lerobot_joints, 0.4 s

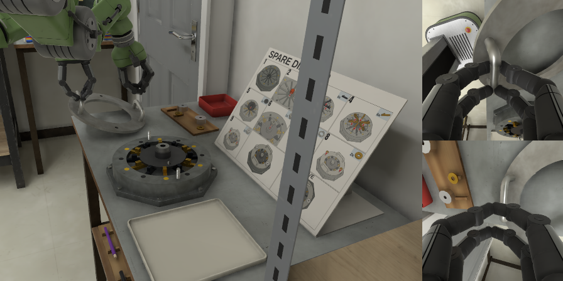R joints -44 25 18 57 137 101 29, 536 172 106, 32 3 -95, -91 28 -30, 0, tips 19 -4 141, 18 5 144, -18 3 143, -18 -6 143. L joints 15 -33 56 82 135 146 -87, 365 221 101, -7 -24 -97, 96 -29 0, 2, tips 19 12 146, 18 -7 146, -18 -6 145, -18 10 146. Torso joints 820. Base. Camera -61 -736 472, 64 63 -44, 72 -69 6
{"right_j1.pos": -44.0, "right_j2.pos": 24.6, "right_j3.pos": 17.6, "right_j4.pos": 56.9, "right_j5.pos": 137.1, "right_j6.pos": 100.9, "right_j7.pos": 28.7, "right_grip.pos": 0, "right_thumb_x.pos": 18.8, "right_thumb_y.pos": -3.9, "right_thumb_z.pos": 140.9, "right_index_x.pos": 18.4, "right_index_y.pos": 5.0, "right_index_z.pos": 143.6, "right_middle_x.pos": -18.4, "right_middle_y.pos": 2.8, "right_middle_z.pos": 143.2, "right_ring_x.pos": -18.4, "right_ring_y.pos": -6.5, "right_ring_z.pos": 143.4, "left_j1.pos": 15.4, "left_j2.pos": -33.0, "left_j3.pos": 56.0, "left_j4.pos": 81.6, "left_j5.pos": 134.9, "left_j6.pos": 145.9, "left_j7.pos": -86.7, "left_grip.pos": 2, "left_thumb_x.pos": 19.3, "left_thumb_y.pos": 11.6, "left_thumb_z.pos": 145.7, "left_index_x.pos": 18.4, "left_index_y.pos": -6.7, "left_index_z.pos": 146.0, "left_middle_x.pos": -18.4, "left_middle_y.pos": -6.3, "left_middle_z.pos": 144.7, "left_ring_x.pos": -18.4, "left_ring_y.pos": 10.3, "left_ring_z.pos": 146.0, "t1.pos": 819.7, "forward.pos": 0.0, "left.pos": 0.0, "turn_left.pos": 0.0}

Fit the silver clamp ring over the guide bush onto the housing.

{"right_j1.pos": -40.8, "right_j2.pos": 17.1, "right_j3.pos": 24.6, "right_j4.pos": 64.4, "right_j5.pos": 133.3, "right_j6.pos": 110.4, "right_j7.pos": 19.6, "right_grip.pos": 0, "right_thumb_x.pos": 18.9, "right_thumb_y.pos": -10.2, "right_thumb_z.pos": 146.4, "right_index_x.pos": 18.4, "right_index_y.pos": 4.7, "right_index_z.pos": 146.7, "right_middle_x.pos": -18.4, "right_middle_y.pos": 3.8, "right_middle_z.pos": 146.3, "right_ring_x.pos": -18.4, "right_ring_y.pos": -7.4, "right_ring_z.pos": 146.4, "left_j1.pos": 8.0, "left_j2.pos": -37.0, "left_j3.pos": 61.9, "left_j4.pos": 84.7, "left_j5.pos": 130.0, "left_j6.pos": 152.9, "left_j7.pos": -84.1, "left_grip.pos": 0, "left_thumb_x.pos": 18.6, "left_thumb_y.pos": -18.5, "left_thumb_z.pos": 126.1, "left_index_x.pos": 18.4, "left_index_y.pos": 34.9, "left_index_z.pos": 112.4, "left_middle_x.pos": -18.4, "left_middle_y.pos": 31.7, "left_middle_z.pos": 115.7, "left_ring_x.pos": -18.4, "left_ring_y.pos": -31.7, "left_ring_z.pos": 114.0, "t1.pos": 819.9, "forward.pos": 0.0, "left.pos": -0.1, "turn_left.pos": 0.0}
